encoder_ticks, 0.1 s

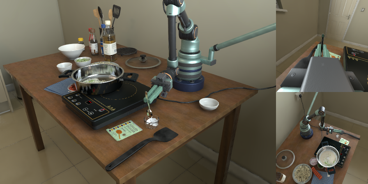R joints -19 44 144 -89 -1, 423 148 128, 93 33 -15, 33 -94 2, 7. Camera 948 721 556, -57 -69 -45, -76 65 -3
1829,2544,3688,1033,2038,7

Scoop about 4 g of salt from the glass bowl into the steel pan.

1820,2623,3647,995,2018,0
